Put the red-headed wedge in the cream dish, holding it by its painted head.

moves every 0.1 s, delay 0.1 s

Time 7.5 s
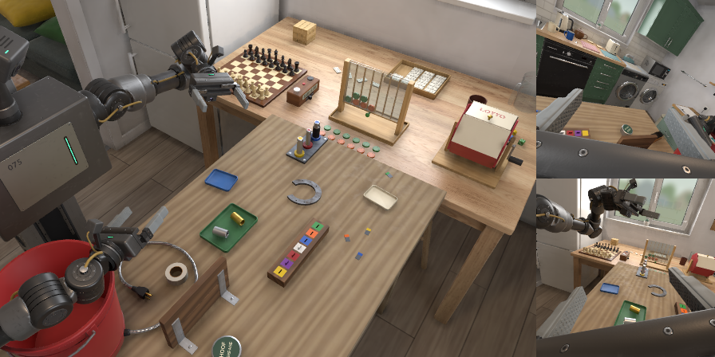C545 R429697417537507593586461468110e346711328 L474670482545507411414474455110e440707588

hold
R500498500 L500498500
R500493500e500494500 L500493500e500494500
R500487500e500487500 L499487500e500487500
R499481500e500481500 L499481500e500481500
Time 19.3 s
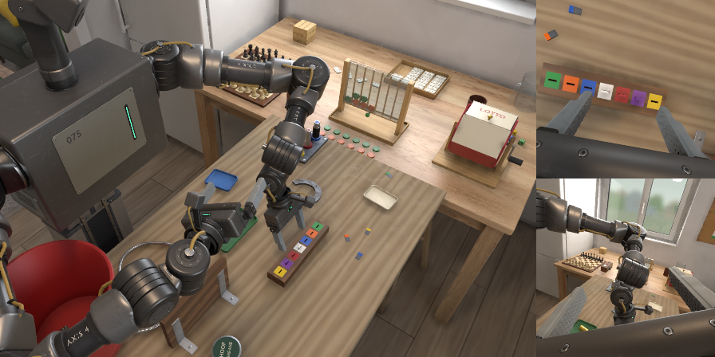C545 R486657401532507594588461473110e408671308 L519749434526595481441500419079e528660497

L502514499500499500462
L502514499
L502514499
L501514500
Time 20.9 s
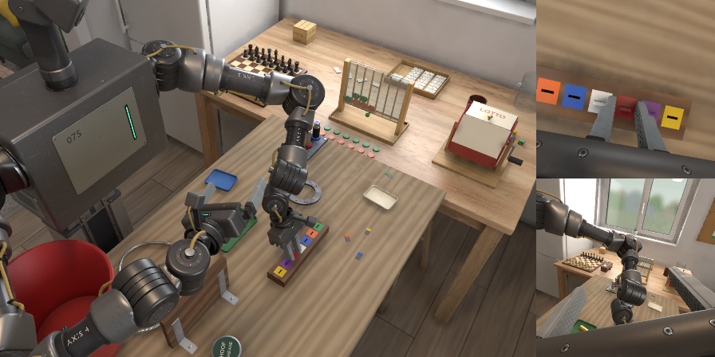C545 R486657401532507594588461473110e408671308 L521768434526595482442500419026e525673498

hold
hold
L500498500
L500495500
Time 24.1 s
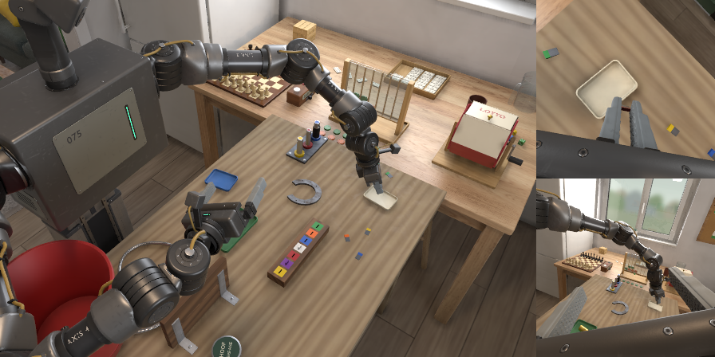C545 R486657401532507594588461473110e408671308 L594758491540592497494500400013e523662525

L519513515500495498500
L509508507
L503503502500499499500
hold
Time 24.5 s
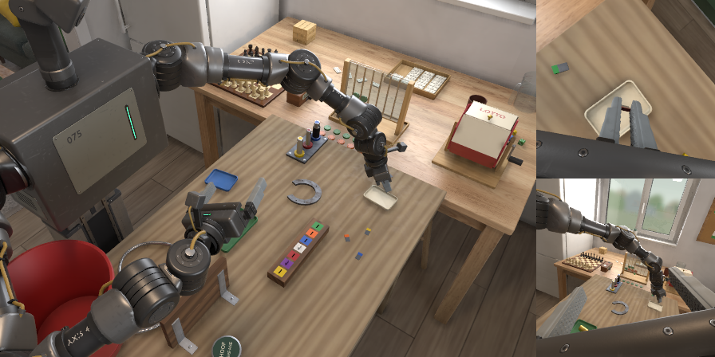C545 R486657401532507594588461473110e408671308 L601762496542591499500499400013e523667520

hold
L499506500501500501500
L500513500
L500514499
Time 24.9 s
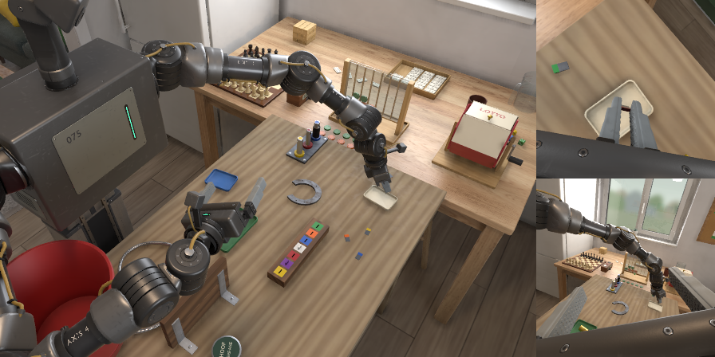C545 R486657401532507594588460473110e408671308 L600764497541591500500500400013e523668519

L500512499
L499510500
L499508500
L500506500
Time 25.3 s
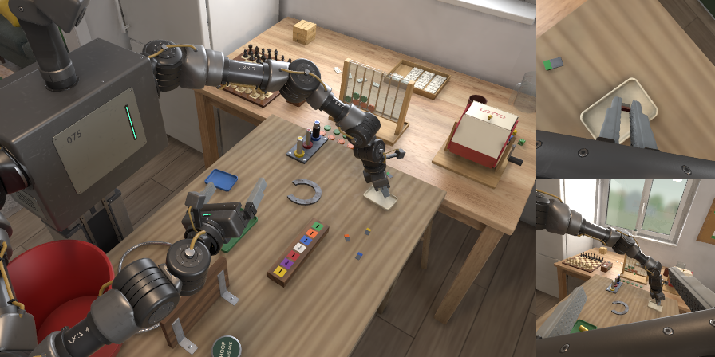C545 R486657401532507594588461473110e408671308 L600769496541591500500500400013e523672516

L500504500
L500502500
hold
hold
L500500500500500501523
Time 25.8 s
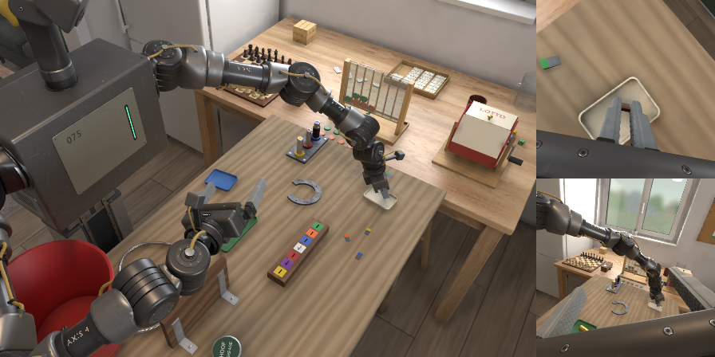C545 R486657401532507594588461473110e408671308 L600771496542591500500500400013e523673515

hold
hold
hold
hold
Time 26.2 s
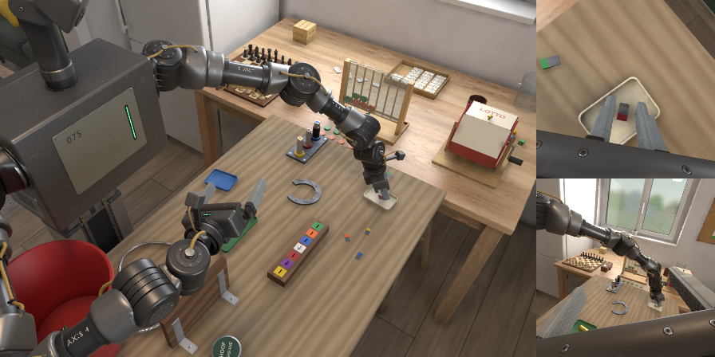C545 R486657401532507594588461473110e408671308 L601771496541591500500500400034e523673514

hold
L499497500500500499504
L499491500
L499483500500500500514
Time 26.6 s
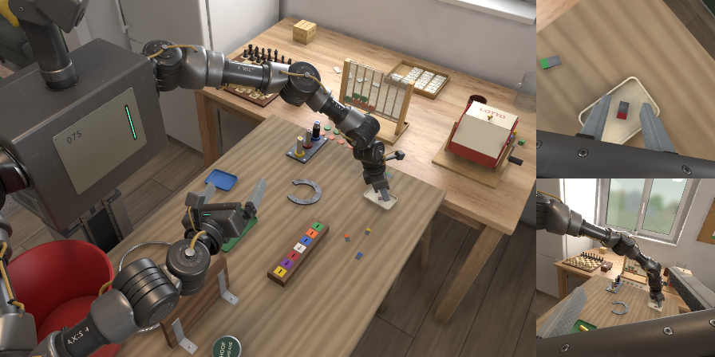C545 R486657401532507594588461473110e408671308 L600770496541591501500500400040e523673515

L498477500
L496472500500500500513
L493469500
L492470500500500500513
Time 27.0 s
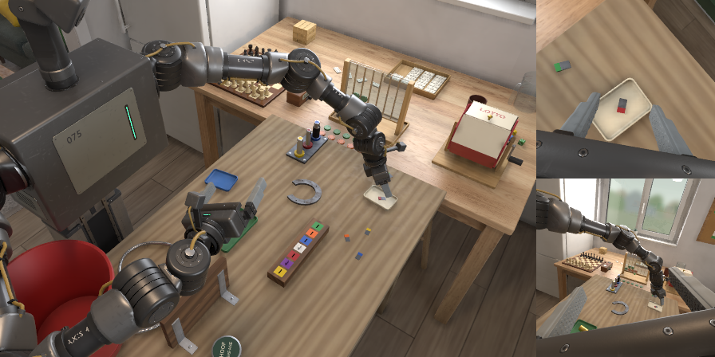C545 R486657401532507594588461473110e408671308 L599760496541591501500501400066e523666521

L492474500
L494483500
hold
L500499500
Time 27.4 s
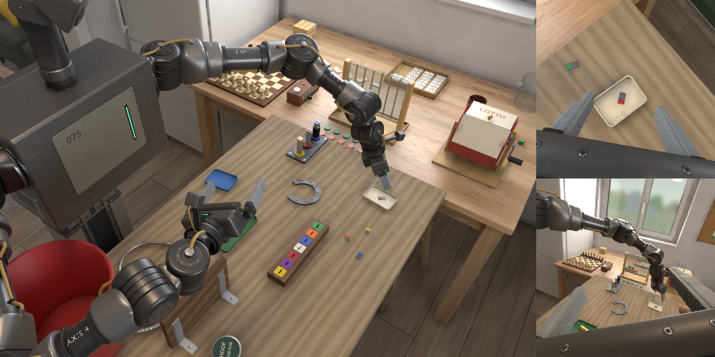C545 R486657401532507594588460473110e408671308 L596751496542591500500500400080e522659527

hold
hold
hold
hold
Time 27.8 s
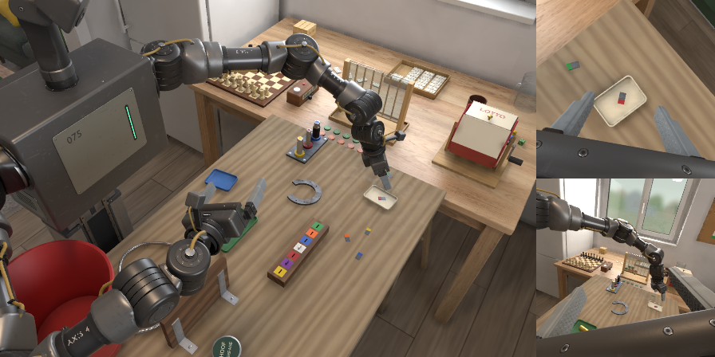C545 R486657401532507594588461473110e408671308 L596751496541591501500501400080e522659527

hold
hold
hold
hold
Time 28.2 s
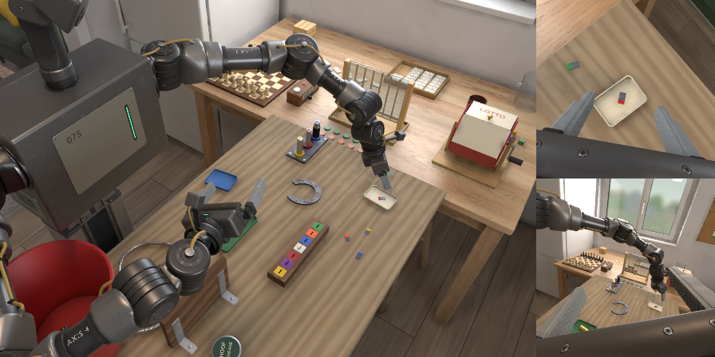C545 R486657401532507594588461473110e408671308 L596751496541591501500501400080e522659527

hold
hold
hold
hold
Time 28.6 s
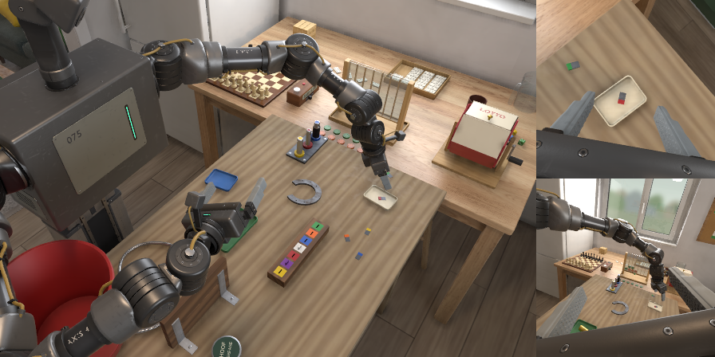C545 R486657401532507594588461473110e408671308 L596751496541591501500501400080e522659527

done
